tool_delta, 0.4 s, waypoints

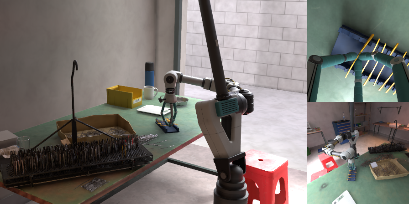R 110 807 2391, 0 100 0, -20 0 98, 3, tips 0 -8 200, 5 5 200, -7 5 199. Base. Camera 843, 0 27 96, 100 -1 0

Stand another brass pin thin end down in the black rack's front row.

R499500484500500500497t500505499i498497499m502498499
